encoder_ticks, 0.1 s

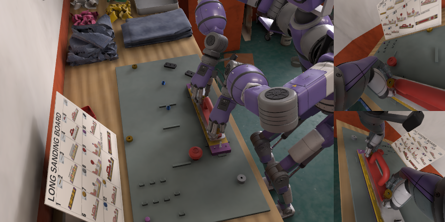R joints 141 40 -130 132 43 -41 76, 428 -52 67, 0 0 -100, 77 64 0, 33, tips 15 23 124, 24 71 125, 6 71 125, -10 40 66. L joints 125 34 -111 130 60 -104 144, 428 132 69, 0 0 -100, -69 -73 0, 33, tips 15 -23 124, 24 -71 125, 6 -71 125, -10 -40 66. Torso joints 391. Base. Camera 695 856 915, -9 -71 -70, -98 19 -7
3649,2506,568,3550,2534,1576,2909,33,15,23,124,24,71,125,6,71,125,-10,40,66,3468,2432,790,3526,2733,869,3684,33,15,-23,124,24,-71,125,6,-71,125,-10,-40,66,391,0,0,2048

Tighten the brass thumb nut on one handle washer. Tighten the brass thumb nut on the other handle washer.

3646,2506,571,3549,2534,1574,2909,24,15,28,124,24,66,125,6,66,125,-10,40,66,3467,2432,789,3526,2733,869,3683,26,15,-28,124,24,-68,125,6,-67,125,-10,-40,66,391,0,0,2048
